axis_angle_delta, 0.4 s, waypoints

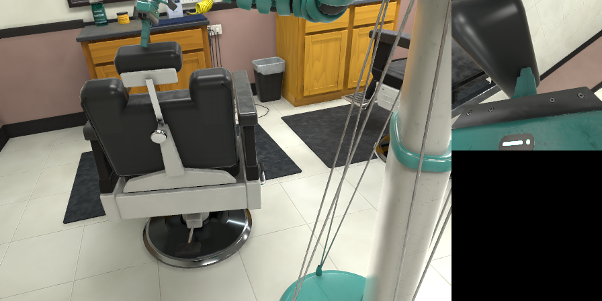R 730 -134 1216, 11 42 -90, -29 88 37, 0. Camera 60 868 1450, 33 -80 -50, -94 -33 -9

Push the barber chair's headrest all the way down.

position: 0.5 -1.5 -5.6; rotation: -0.66 0.68 0.31 3.0
